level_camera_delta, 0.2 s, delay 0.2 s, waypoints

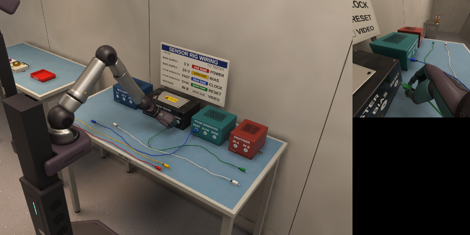R 13 1018 1563, 32 82 47, 82 0 -57, 2, tips 16 34 124, 16 58 125, 7 45 64, -10 43 56, -22 42 51. Base. Camera 1077, 2 53 85, 100 -3 0

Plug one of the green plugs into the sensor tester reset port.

R505501507499496501498t500507498i501493498m500500501r500499500l500500500 B500500501
